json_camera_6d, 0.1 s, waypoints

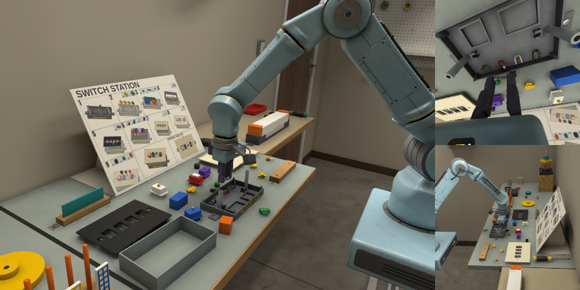R 14 87 871, -6 94 34, -61 24 -76, 21. Camera 437, 5 -94 -34
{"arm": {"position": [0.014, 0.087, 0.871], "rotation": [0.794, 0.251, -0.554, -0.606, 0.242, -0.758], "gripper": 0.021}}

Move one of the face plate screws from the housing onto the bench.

{"arm": {"position": [0.044, 0.071, 0.938], "rotation": [0.634, 0.296, -0.715, -0.772, 0.184, -0.608], "gripper": 0.015}}
